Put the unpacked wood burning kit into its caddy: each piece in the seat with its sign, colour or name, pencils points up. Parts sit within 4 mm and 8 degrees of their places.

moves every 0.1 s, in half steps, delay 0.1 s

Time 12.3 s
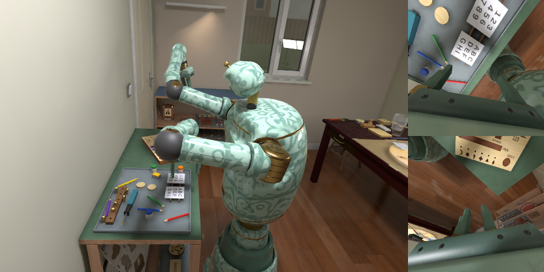C524 R485586612530593520421513560025e469573536 L489652480499600500593500537104e480580410

R674370530540588456500e517504613
R670362499542594451500e526508614
R654360467544598444500e534512613
R627360438543602440500e546514613 Le500500500
R591366415543604436500e556516610 Le500500500
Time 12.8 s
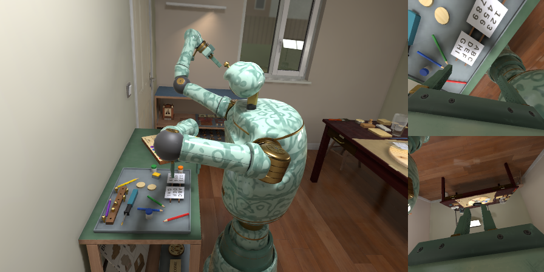C524 R529550613578562501501498600025e475573566 L489652480499600500593500537104e480580410

R551376404541602430500e564520603
R508392404536598428500e570520596
R469414413533596427500e576520588
R440436432529590426500e578526576
R421458456523584426500e576524566
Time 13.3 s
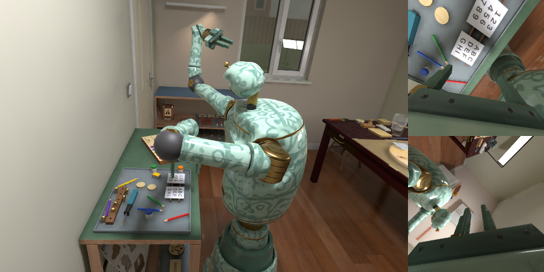C524 R534521589576518437560442556025e493576592 L489653480500600500593500537104e480580410

R414478478518576430500e575522556
R415496498515566435500e568520544
R422508513510556444500e561516536
R433516520507548453500e555512529
R448518521506538462500
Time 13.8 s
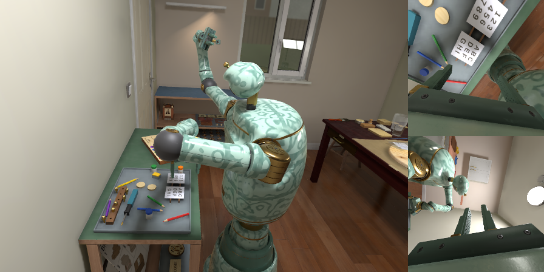C524 R512518586528497404533406513025e512582606 L489653480499600500593500537104e480581410

R466516518503526471500
R480510509501516485500
R492504503
hold
R502498499500500500500
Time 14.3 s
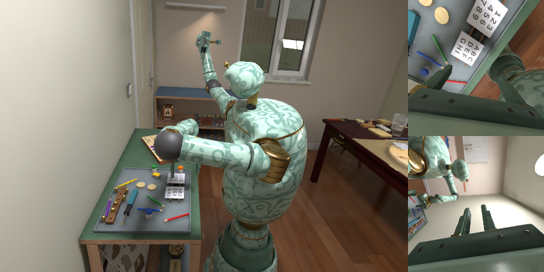C524 R505521590511495401517402507025e519584609 L489653480499600500593500537104e480580410

hold
L500500500500500500494
R498506494504500501500 L497506499500504500500
R493516492507498502500 L493516498500508500500
R484530484513498502500 L482532498500514500500
R474546475520498503500 L473546497500520500500
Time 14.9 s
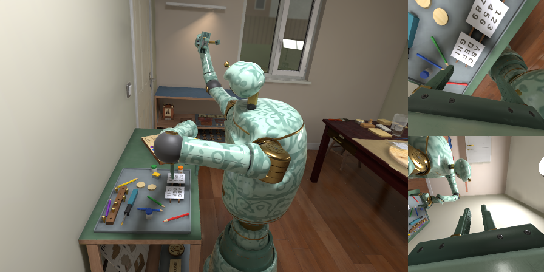C524 R504523589512499401518402504025e519584609 L488655480500600500594500533098e480582410

R467562467528498507500 L467560497500524500500
R464570464532496508500e514502504 L464566496500526500500
R472556470528498507500e523496505 L475548496500520500500
R482538479521498505500e528488507 L487528498501512502500e499518498
R488530485516500503500e527486505 L494516500501508502500e501516502
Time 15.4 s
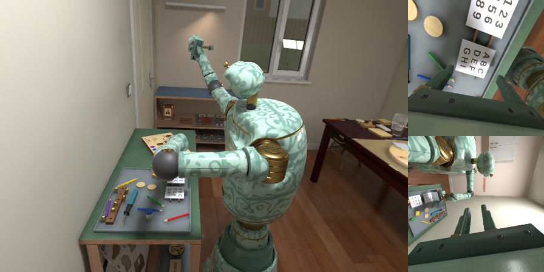C524 R495539580513523404523405480025e522585611 L480670479501600500599499513098e479596409

R486530486513500502500e523490505 L494514500500506500500e500510500
R482530485513500502500e518490502 L494516500500506500500e501518497
R476542481518498504500e513490500 L496516499500508500500
R467562472528498507500e506492500 L497516499500506500500
R458574466534498507500e493496498 L497512499500504500500
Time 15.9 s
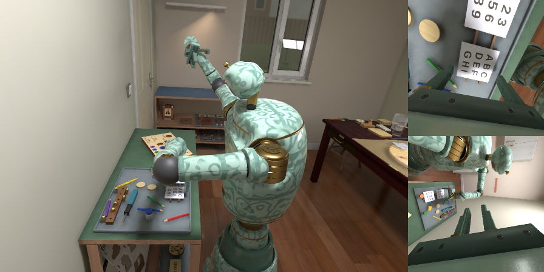C524 R490549576514538409527410466025e527582612 L478674480501600500600499506098e479601409

R456578465537496508500
R456578465537496508500
R456576465537498508500
R458576466537498508500
R456576467537498508500 L502500499
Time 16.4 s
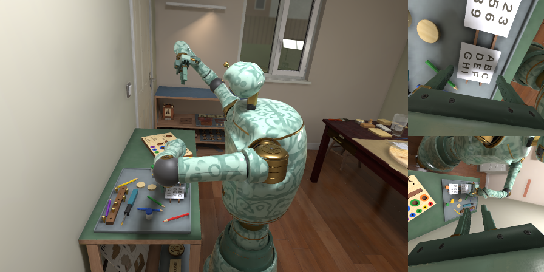C524 R476573565513571430535431437025e523581610 L478675480501600500600499505098e480602409

R454576467535496509500
R454576467535496509500
R454574467535498509500
R454572467535498509500
R455572469535498509500
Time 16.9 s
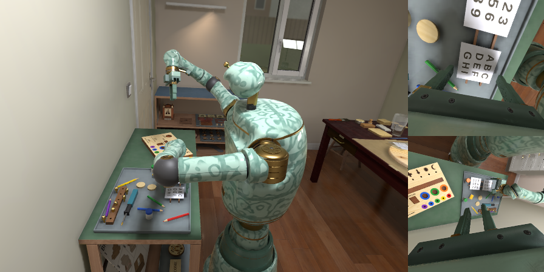C524 R464592557509589455541456420025e517579608 L478675480501600500600499505098e480602409

R455572469535498509500
R456570467535498509500e456480473
R457566469535498509500
R461558474531498508500
R469550477524498507500
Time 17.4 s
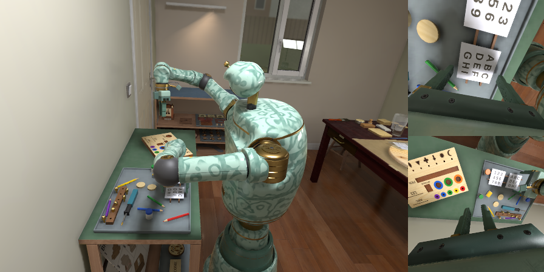C524 R451613548503599490546490412025e503574599 L478675479501600500600499505098e480602409

R477536483517498505500
R486520490512498504500
R494510494
R497504497503500501500
R500500500
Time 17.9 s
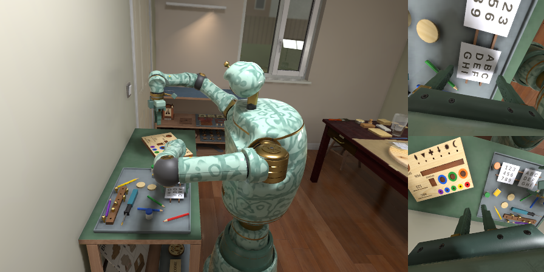C524 R447619545500600500548500412025e498573595 L478675480501600500600499505098e480602409

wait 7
R502498499 L502498499
hold
hold
hold
L500506500499500503500
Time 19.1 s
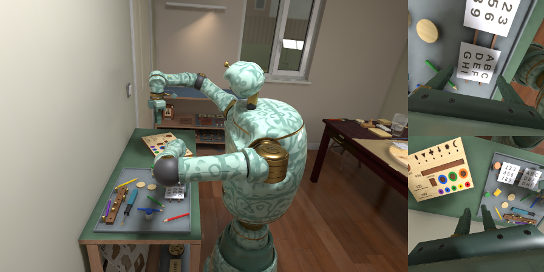C524 R447619545500600500548500412025e498573595 L478675479501600500600499505098e480602409

L500512500
L501518502
L501520502
L500516500
L500510500
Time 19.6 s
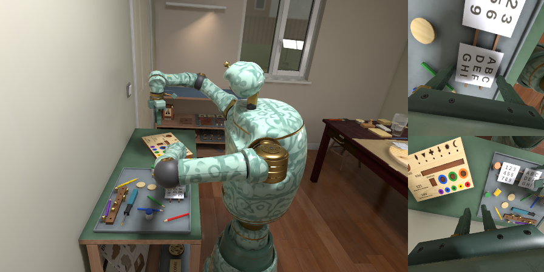C524 R447619545500600500548500412025e498573595 L478680480500600499600500505098e480604410

hold
L502502499
L502500499500500500485
hold
hold
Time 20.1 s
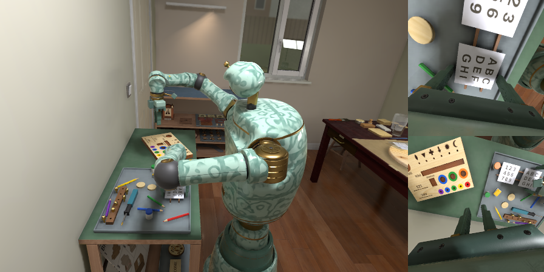C524 R447619545500600500548500412025e498573595 L478681480500600500600500505085e480606410

hold
hold
hold
hold
hold
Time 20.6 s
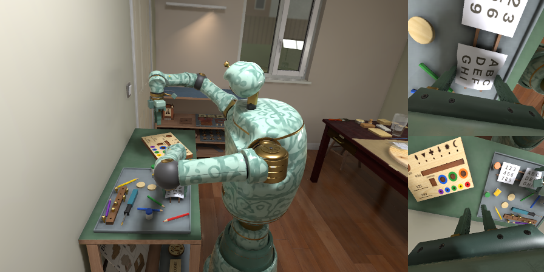C524 R447619545500600500548500412025e498573595 L478681480500600500600500505083e480606410

hold
hold
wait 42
Le497482503
Le493448515
Le494424530
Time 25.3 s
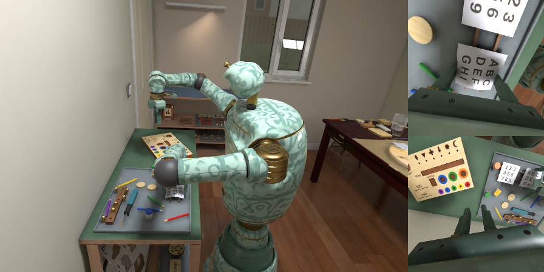C524 R447619545500600500548500412025e498573595 L478681480500600500600500505083e480604410

L501496502e498420537
Le503422539
L502498499e508426542
Le514432550
R502494499 L500492500502500499500e512450534
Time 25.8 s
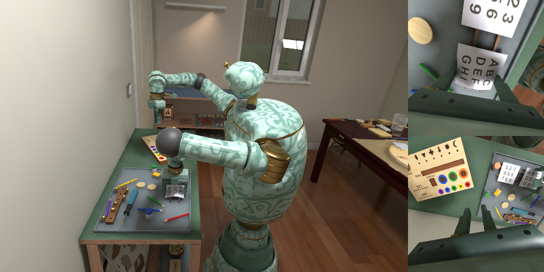C524 R447619545500600500548500412025e498573595 L478681480499600499600501505083e480584420

R503488501 L501484502504498499500e506472506
R502478499 L500480506507494495500
R503472497 L499476515514488493500
R504474499 L497474529519482489500
R502482499 L496472537523478488500
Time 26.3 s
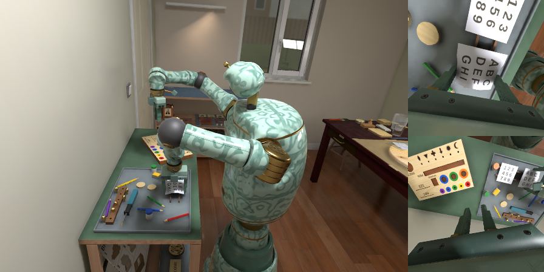C524 R448614545500600500548500412025e498571595 L477676482503600508599496512083e481576422

L493474541525476487500
R502496499 L492474543524476485500
R502498499 L492474543524476485500
L492474543525476487500
L492476543525476487500
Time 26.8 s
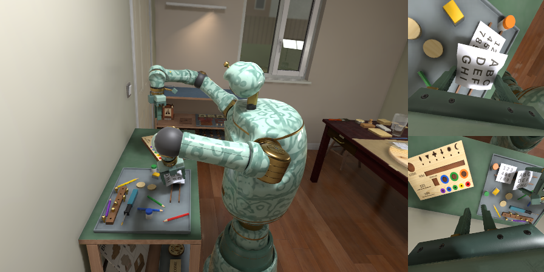C524 R448613545500600500548500412025e498570594 L475669494512594532593478531083e480581415

L492474543527476486500
L490474544527476486500
L490474544525476487500
L490474544525476487500e499516492
L490474544525476487500e499518496
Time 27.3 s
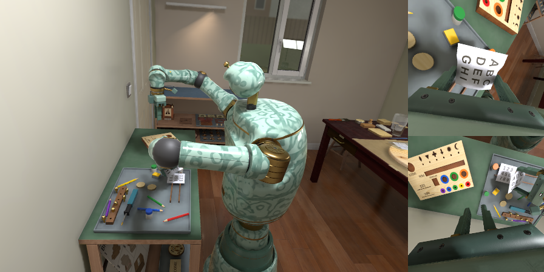C524 R448613545500600500548500412025e498570594 L473662506513582556579457543083e479587410

L489474542525476487500e499520496
L489474542525478487500e499518498
L489472542527478486500
L488470543527476486500
L487472541525476487500
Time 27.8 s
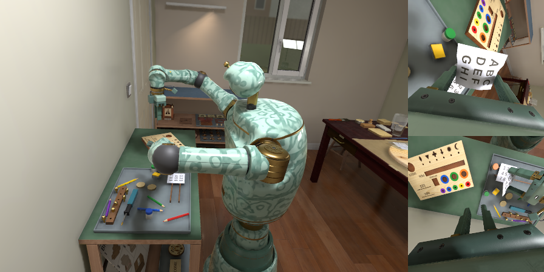C524 R448613545500600500548500412025e498570594 L469655518508564576562437546083e479592410

L489472542525476487500
L489472540525476487500
L487472541525476487500
L487472541525476487500
L486472539525476487500
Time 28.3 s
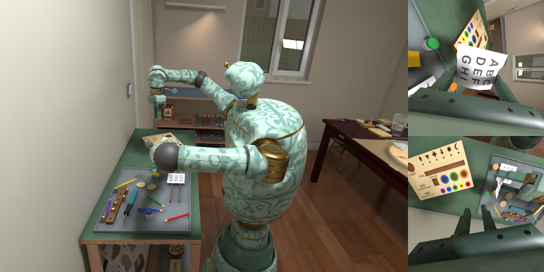C524 R448613545500600500548500412025e498570594 L465646531495542591540418541083e479592416

L486472537525476487500
L486472537525476487500
L486470539525476487500
L486472539525476487500
L486472537525474487500
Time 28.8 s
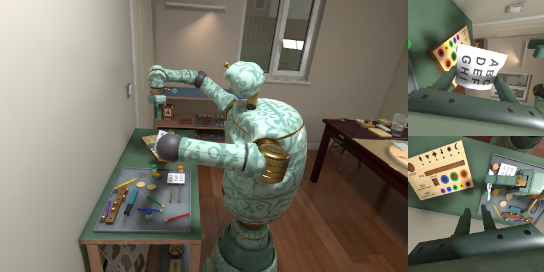C524 R448613545500600500548500412025e498570594 L461639541479524595522407528083e479590424

L485472535525474487500
L485474535525476487500
L486474533526478489500e506542528
L488478527522480490500e506542523
L491482522516484492500
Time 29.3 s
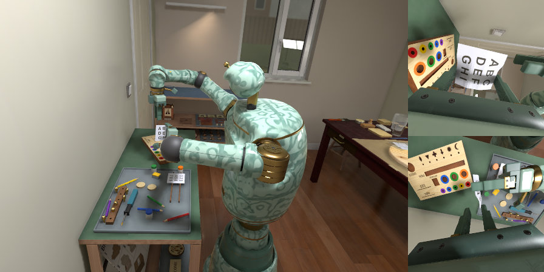C524 R448613545500600500548500412025e498570594 L457632551460505592506401508083e481596434

L493486517513488493500
L498492511509492495500e505520509
L499494504e503516501
hold
hold
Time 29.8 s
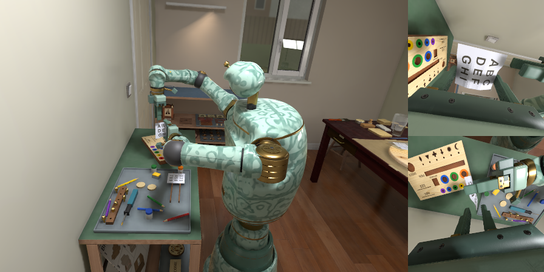C524 R448613545500600500548500412025e498570594 L456630554453500588500400500083e482602438

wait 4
R500506500
R498516501497502499500
R498526501 L500500500
R500530500499500498500
R500530500
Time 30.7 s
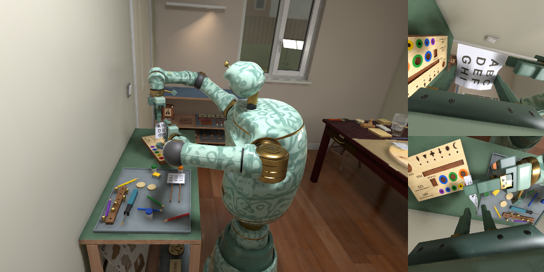C524 R447617545501600499547499412025e498573595 L456630554453500588500400500083e482602438

R502530499
R502522499
R502512499
R502504499
hold
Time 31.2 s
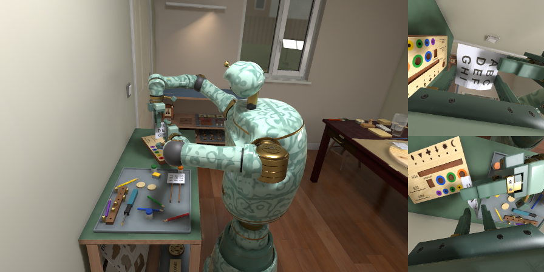C524 R447623545502600499547499412025e497575596 L456630554453500588500400500083e482602438

hold
R500500500499500498476
hold
hold
hold
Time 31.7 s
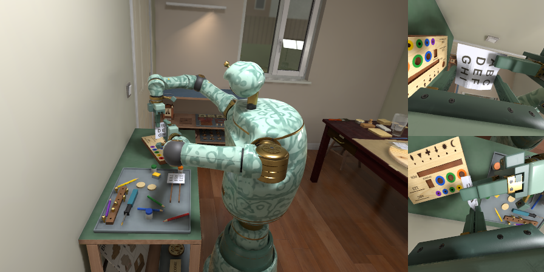C524 R447624545502600499547498412000e497575596 L456630554453500588500400500083e482602438

hold
hold
L502498499500500500515
hold
hold
hold
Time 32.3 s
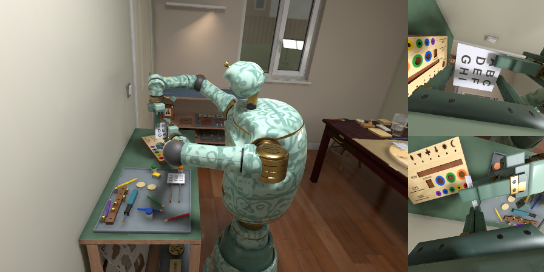C524 R447623545502600499547498412000e497575596 L456630554453500588500400500098e482602438

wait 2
R501500502501498502500 L504500494
R498502507501494502500 L509500484
R493508517500486500500 L514498474
R487514530500478500500 L520498465
R482520540500470500500 L523500462497502503500
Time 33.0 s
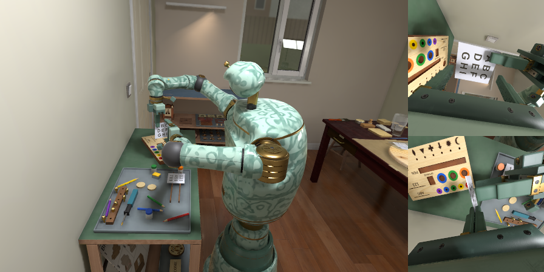C524 R446625549502600499556499417000e498576597 L459630549453500588500400500098e481601433

R481524547500464500500 L523504464491508505500
R479526550500462500500 L521508469486514507500
R478526552500462500500 L517514475481520511500
R478526552501462502500 L516520479476524515500
R478526550501462502500 L516522484473526514500
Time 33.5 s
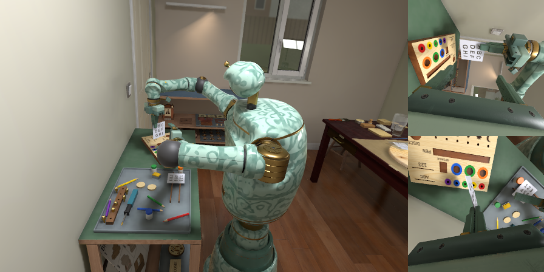C524 R440632561502600499579498439000e500579599 L463633541463509593509401513098e480596425

R478524550500462500500 L516522484475526513500
R478524550500462500500 L513524483475524513500
R478526550501462502500 L512526481473524514500
R478526552501462502500 L513524483474524516500
R478526552501460502500 L513526483476524515500
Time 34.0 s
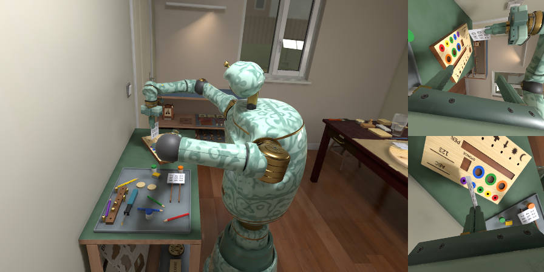C524 R434640576501600499596499472000e501581600 L467640536483529594527409532098e479589421

R478526550501460502500 L511526483475524513500
R478524550502462499500 L510526481475524513500
R479524550502462499500 L510526481475524513500
R479526550501462502500 L512526481473524514500
R478526552501462502500 L512526481473524514500
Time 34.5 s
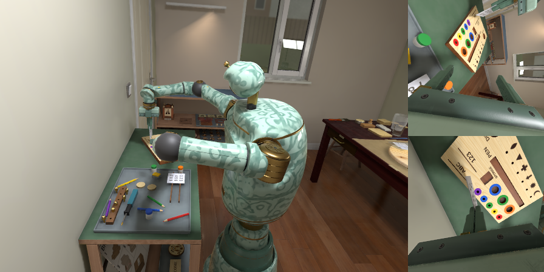C524 R427648591501600500599499512000e498585598 L470648530500551586550425544098e479586419

R478526550500462500500 L512526481475524513500
R479528548500462500500 L510526480475524513500
R481526541501466502500 L509524478473524514500
R486524533501472502500 L510524480473526514500
R493520522501478502500 L510526480475524513500
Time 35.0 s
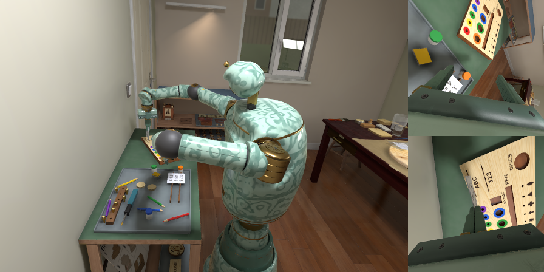C524 R421655603500600499590500543000e492589594 L473655525511571569569445546098e480585422

R496516512501486502500 L509526478475524513500
R497508503500494500500 L508524476474524516500
R500502500502498499500 L509524478474524516500
L507524478475524513500
L507524478475524513500e504500524
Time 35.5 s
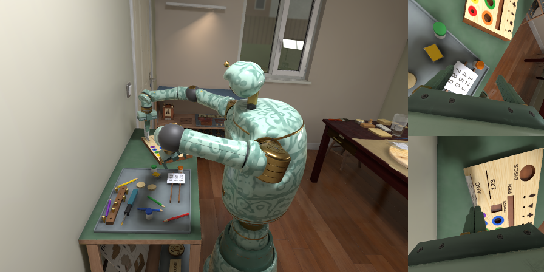C524 R421658605500600500587500550000e491590593 L474661519513586549584464540098e481583427

L507524476473524514500e505502526
L507524476473524514500e506502528
L505524479476524515500e505506526
L505524479476524515500e502522523
L505524479475524513500e502526525
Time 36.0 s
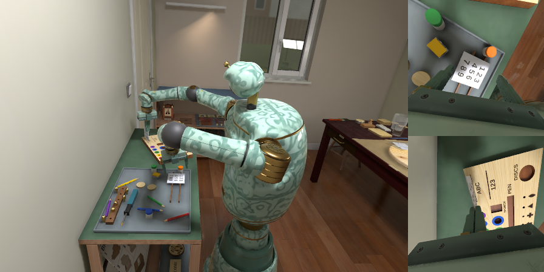C524 R421658605500600500587500549000e491590593 L476669513510596524596484525098e482584434

L503522480475522513500e504522524
L502520482477520514500e504522524
L502518487481516511500e505524520
L501514491486512507500e503522516
L501508496491508505500e502516506
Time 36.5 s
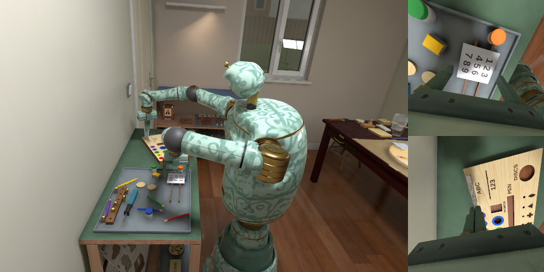C524 R421658605500600500587500549000e491590593 L476674509501600503600498508098e483590440

L501504497e501508502
L502502499498502501500e501504502
hold
R502500499
hold
hold
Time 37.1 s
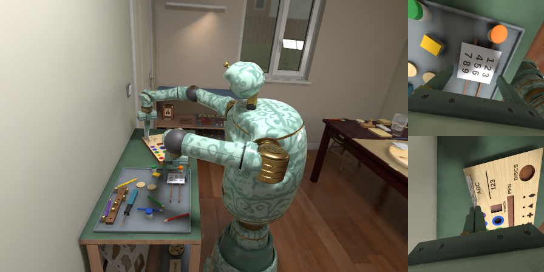C524 R421658605500600500587500549000e491590593 L476675508500600500600500505098e483593441

hold
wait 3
R500502500506500504500
R500506500509500507500
R501506502506500506500
R501504502
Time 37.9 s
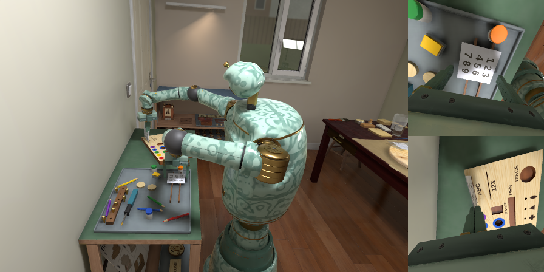C524 R421659605497600504587501549000e492590595 L476675508500600500600500505098e483593441

hold
hold
hold
R501500497
hold
R502502499
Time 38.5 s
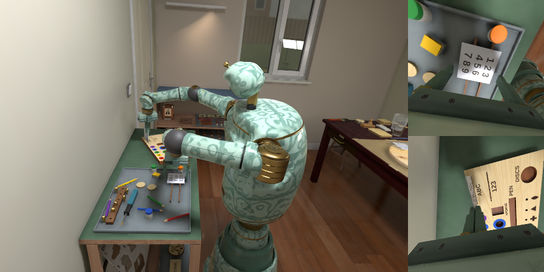C524 R421660605496600505587501549000e493591595 L476675508500600500600500505098e483593441

R502504499
R503502497
R503502497
R502502499497500499500
R500502500495500498500
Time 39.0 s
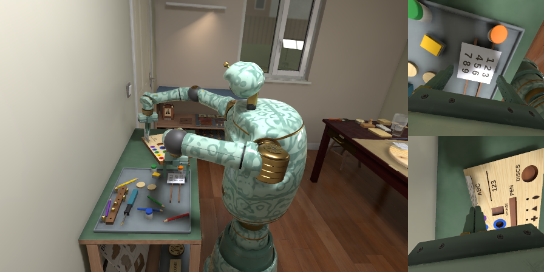C524 R421661605497600504587501549000e493591595 L476675508500600500600500505098e483593441

R498500501494500496500
R499500503495500498500
R500500500497500499500
hold
R502498499
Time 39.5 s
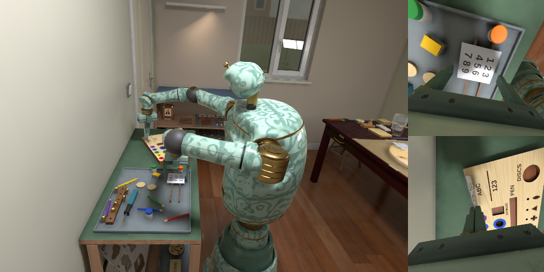C524 R420661605498600501587501549000e491592593 L476675508500600500600500505098e483593441

hold
hold
R502504499
R500510500
R500512500
R502510499500500500513
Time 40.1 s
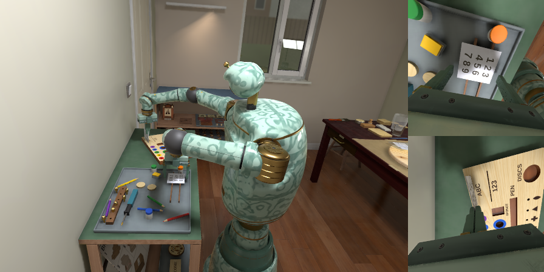C524 R420663605499600501587501549000e491592593 L476675508500600500600500505098e483593441

R502506499
hold
hold
hold
hold
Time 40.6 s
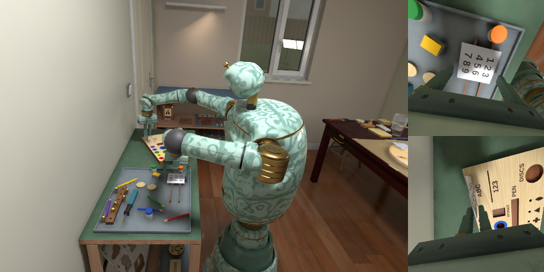C524 R420664605499600501587501549014e491593593 L476675508500600500600500505098e483593441

hold
L502506499
L502512499e499520496
L500518500e499530492
L499522498e501530496
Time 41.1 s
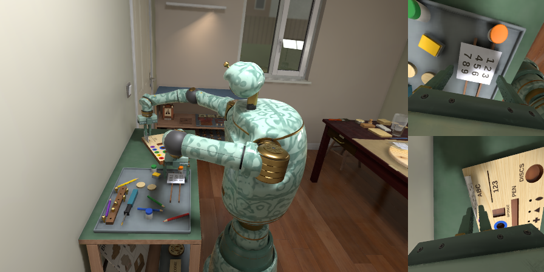C524 R420664605499600501587501549014e491593593 L476677508500600500600500505098e483595441

L499518498
L502510499
L502504499
hold
L500500500
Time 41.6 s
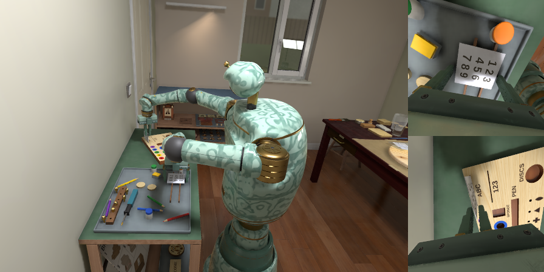C524 R420664605499600501587501549014e491593593 L476681508500600500600500505098e483600440

L500500500500500500485
hold
L502498499
hold
hold
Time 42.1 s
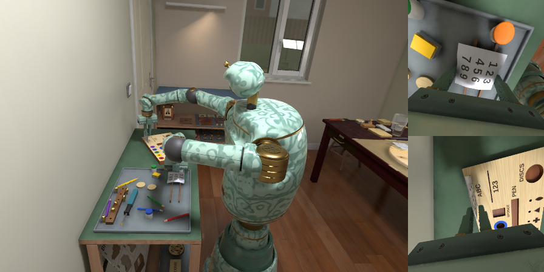C524 R420664605499600501587501549014e491593593 L476681508500600500600500505083e483600440

hold
hold
hold
hold
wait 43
R502488499 L500492500502498499500
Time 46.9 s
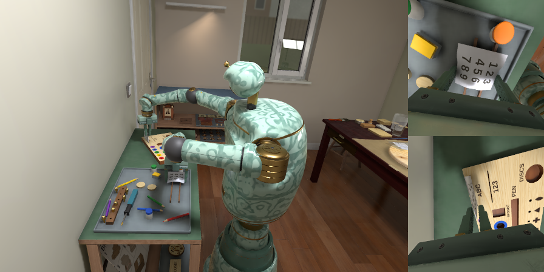C524 R420664605499600501587501549014e491593593 L476681508500600500600500505083e483600440

R502476499500502500500 L501484502504496499500
R504464494500508500500 L501478504509492495500
R507460489500514500500 L502478506514488493500
R506472492 L502486506511490494500e497474491
Le504448518
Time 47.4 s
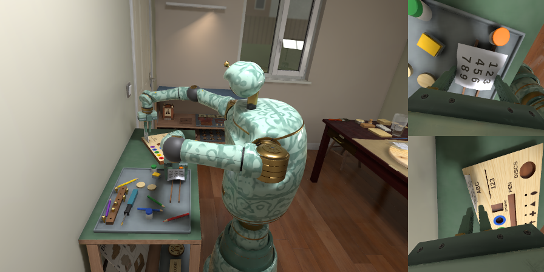C524 R421658604499600501590501544014e492590594 L476677509503600506599497511083e482598437

Le510440528
Le514444527
R504490488500508500511 L501492502506496498500e508460512
R513474470500522500500 L500480511516486492500e495486480
R521462457498534501500e523474517 L496472518523480488500
